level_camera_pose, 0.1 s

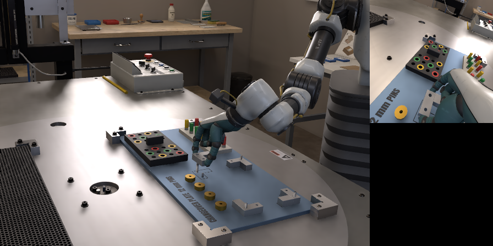R 61 474 1095, -30 94 -16, -48 0 88, 29, tips 15 16 124, 15 76 125, 6 45 62, -10 43 56, -22 42 51. Base. Camera 533, 1 33 94, 100 -4 0
R515619524470594484452500588029t500500500i500500500m500500500r500500500l500500500 B500500500

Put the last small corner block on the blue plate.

R515619523470594485455500589014t501517497i502482496r500499500l501499500
